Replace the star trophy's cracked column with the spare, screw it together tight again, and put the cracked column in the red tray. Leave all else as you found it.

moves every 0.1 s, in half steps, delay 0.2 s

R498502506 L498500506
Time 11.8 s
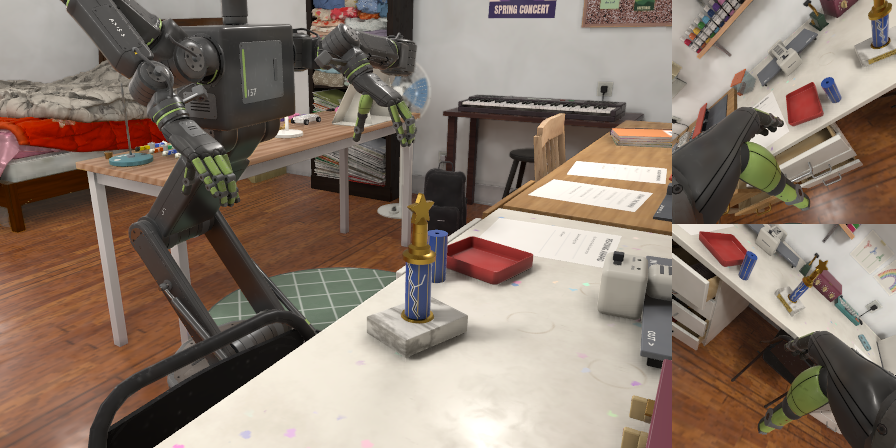C519 R438576509500600501585501447096t515488623i521606624m504606625r487607622l472604602e370470546 L520561561500600500415501553096t515512623i521394624m504394625r487393622l472396602e536523646

hold
L498500509 B501499500
L498502512 B502498499
L500502513 B503497499
L499502514 B504496499
L498500519 B505495499
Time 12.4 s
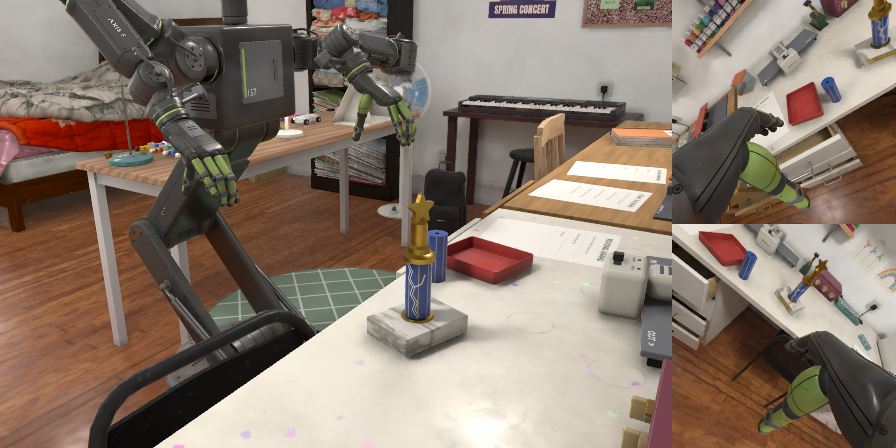C519 R438576509500600501585501447096t515488623i521606624m504606625r487607622l472604602e370470545 L520561561501600500415501553096t515512623i521394624m504394625r487393622l472396602e537523646

L497500523500498500500 B506494498
L495502525 B506494498
L497502526 B507493498
L497500529 B508492498
L496500530 B509491497
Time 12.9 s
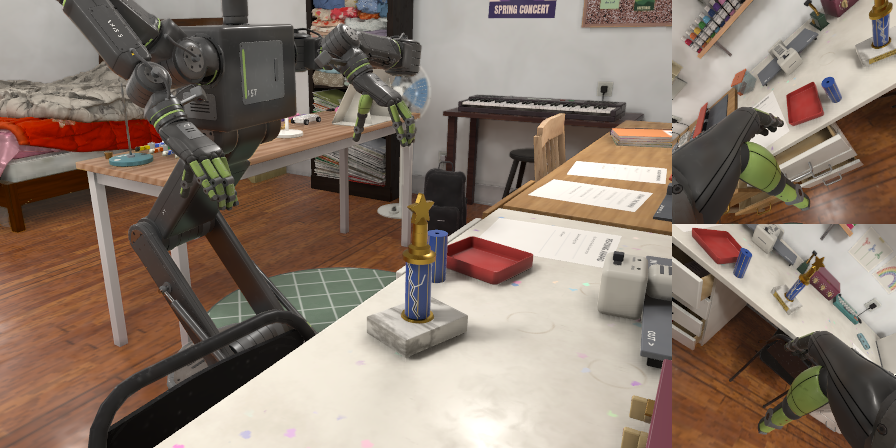C519 R438576504500600501584501446096t515488623i521606624m504606625r487607622l472604602e370470541 L521561561501600500415501553096t515512623i521394624m504394625r487393622l472396602e540523644

R499500502 L496502533500498500500 B509491497
L495502535 B510490497
L495500537 B510490497
L495500537 B510490496
L496502536502498501500 B511490495
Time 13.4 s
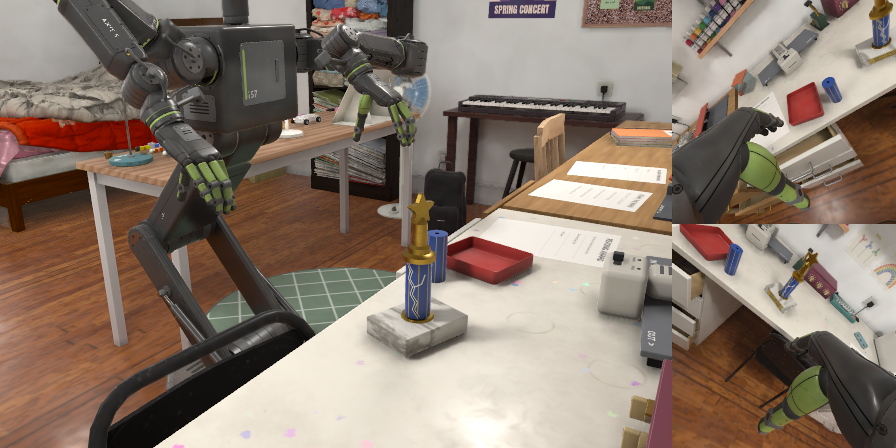C519 R438576497500600501584500445096t515488623i521606624m504606625r487607622l472604602e371470534 L520561562501600499415501553096t515512623i521394624m504394625r487393622l472396602e543524641

L496502533 B512490495
L498504527502498501500 B512490495
L499502530500498500500 B512489496
L498502534 B512488497
L496500533e504510517 B512487498
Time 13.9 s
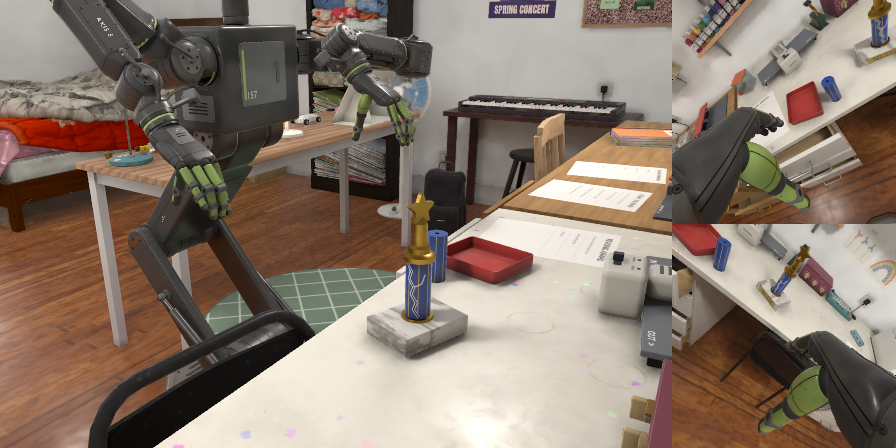C519 R438576489500600501583501444096t515488623i521606624m504606625r487607622l472604602e374470524 L520561562501600499415501553096t515512623i521394624m504394625r487393622l472396602e547524635

L495498535502498501500 B512486497
L495498537 B512486497
L495498540500498500500 B512487496
L497498542 B511488497
L497498539 B511489497
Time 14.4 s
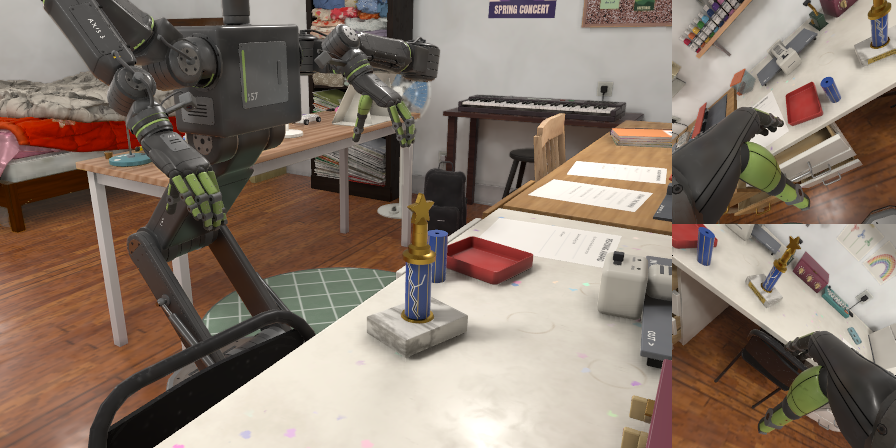C519 R438577479500600501582501443096t515488623i521606624m504606625r487607622l472604602e374471515 L520561561500600499415501553096t515512623i521394624m504394625r487393622l472396602e551526630

L496498536500498500500 B511490497
L496498533 B510490496
L497498532 B509491497
L496498530 B509491497
L496498530 B508492498
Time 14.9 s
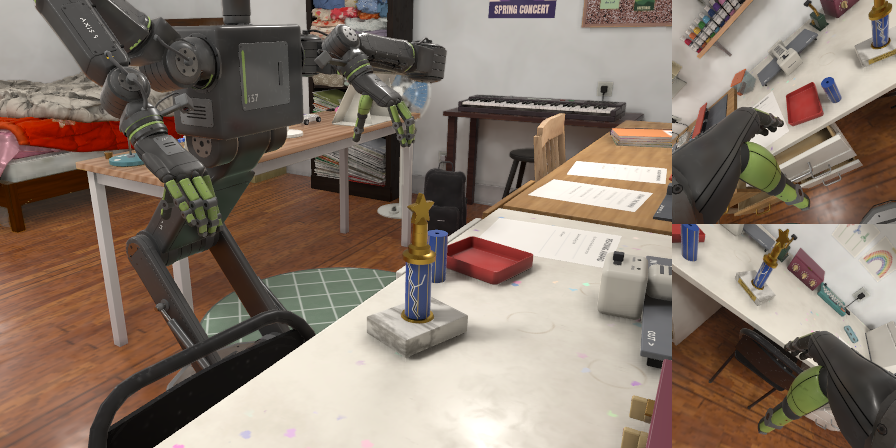C519 R438576471500600501581501442096t515488623i521606624m504606625r487607622l472604602e374471508 L520561561501600499415501553096t515512623i521394624m504394625r487393622l472396602e554526627

L498498527500498500500 B507492498
L497498523 B507493498
L498498522 B506494498
L499500517 B505495498
L500500516 B504496499
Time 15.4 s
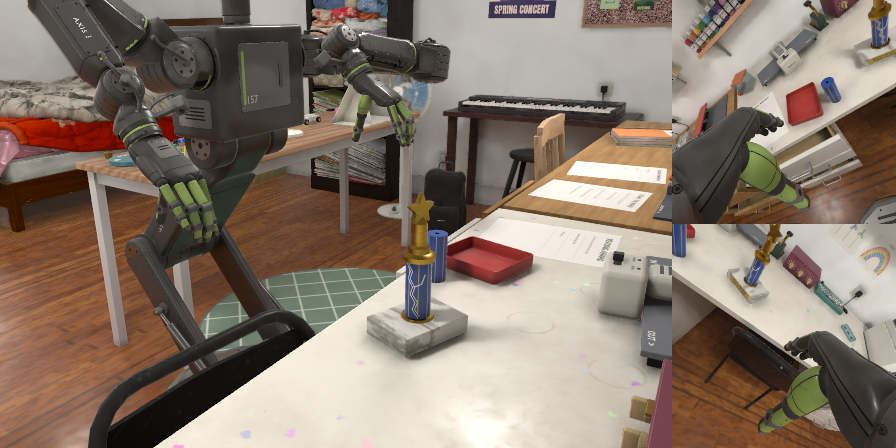C519 R437576466500600501581501441096t515488623i521606624m504606625r487607622l472604602e374471503 L520561561501600499415501553096t515512623i521394624m504394625r487393622l472396602e556526625

L497498513 B504497499
L498498509
L501498506 B501499499
L501498506
hold
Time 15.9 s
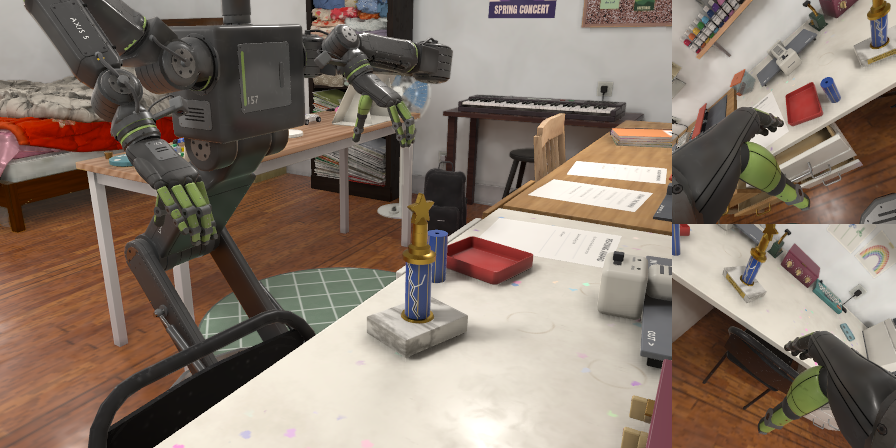C519 R437576464500600501581501441096t515488623i521606624m504606625r487607622l472604602e375471501 L521561561501600499416501554096t515512623i521394624m504394625r487393622l472396602e557526624

hold
hold
B501498500
B508491500
B518479500
B527468500
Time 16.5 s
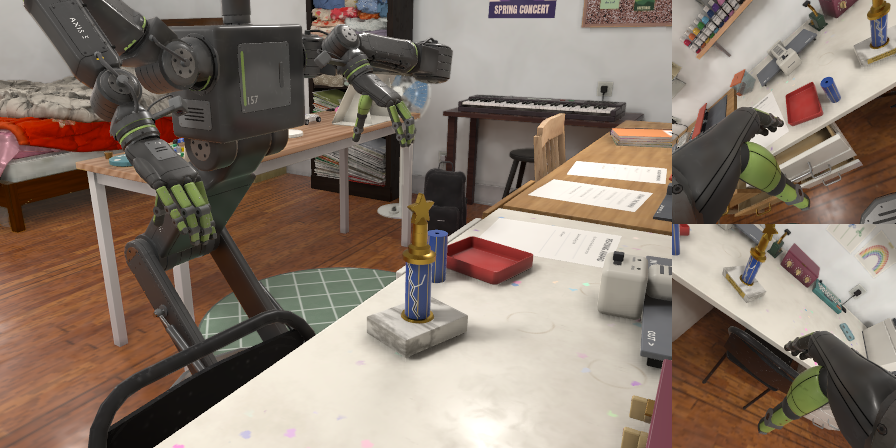C519 R437576464500600501581501441096t515488623i521606624m504606625r487607622l472604602e374471499 L520561561501600499416501554096t515512623i521394624m504394625r487393622l472396602e557526622

B532463500
B531464500
B525471500
B515483500
hold
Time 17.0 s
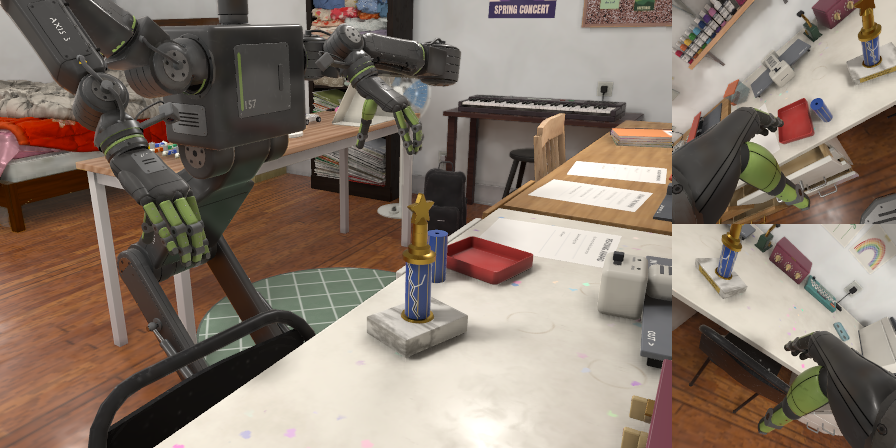C519 R439577439500600502581501441096t515488623i521606624m504606625r487607622l472604602e376471476 L522561537500600500416500554096t515512623i521394624m504394625r487393622l472396602e559526599

hold
hold
hold
hold
hold
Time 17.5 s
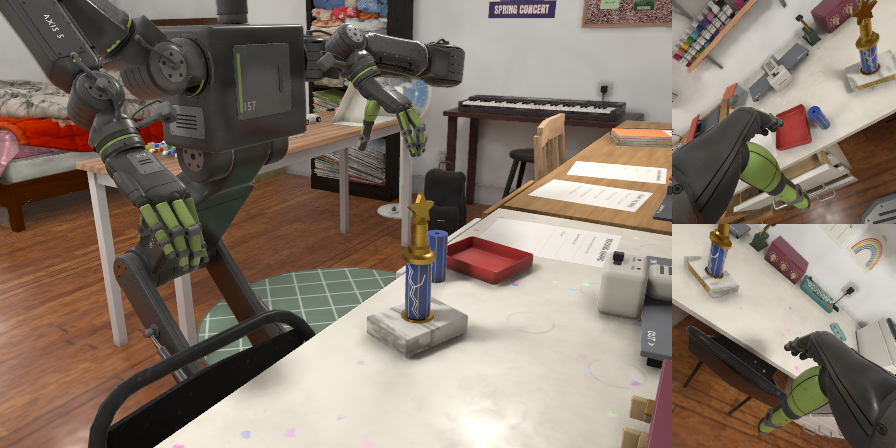C519 R439575439500600500581500441096t515488623i521606624m504606625r487607622l472604602e377471475 L523561537501600499416501554096t515512623i521394624m504394625r487393622l472396602e559526598

hold
hold
hold
hold
hold
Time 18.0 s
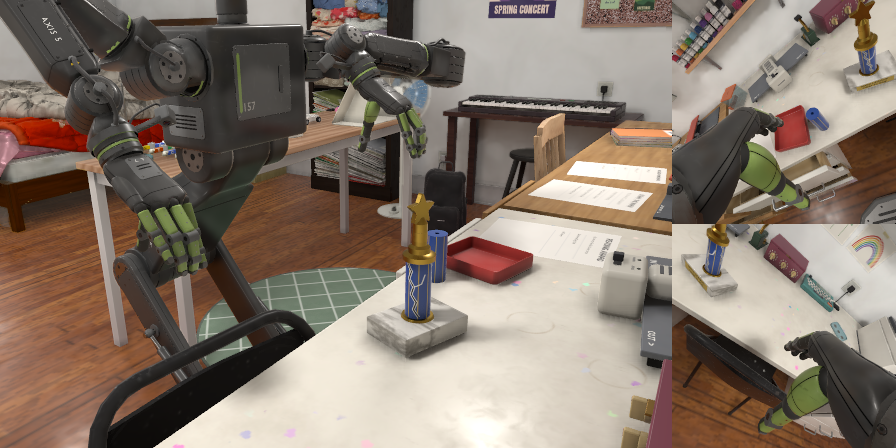C519 R439576437500600501581501441096t515488623i521606624m504606625r487607622l472604602e377471475 L523561535501600499416501554096t515512623i521394624m504394625r487393622l472396602e559526597

Ri501500500r500494501l500499500
Ri502500500m501500500r500467498l502482507
R500498503m502500500r502439474l505451500
Ri502500500m502500500r502446453l507438474
Rr504472453l505458454
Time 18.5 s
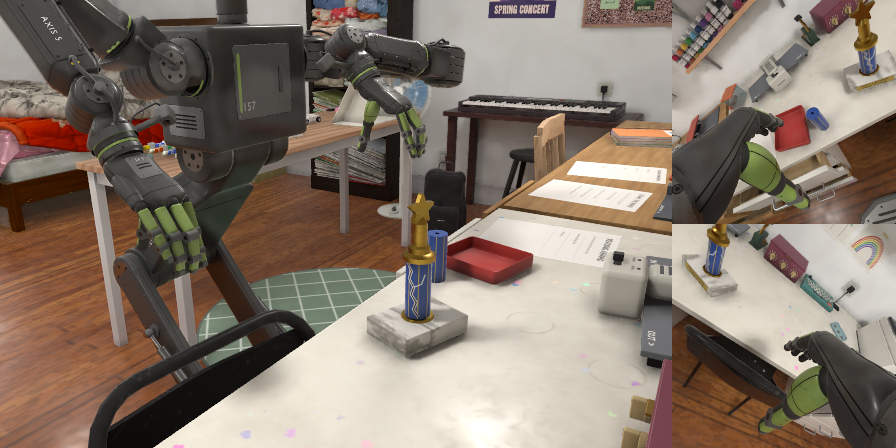C519 R439576437500600501581501441096t515488623i523605624m505606625r487583622l473592607e377471475 L523561535501600499416501554096t515512623i521394624m504394625r487393622l472396602e559526597

Rr502494474l503487462
Rr500499492l501500483
Rr500500494l501500494
Rl500500496
Rl500500498 Li501500500r500507501l500501500
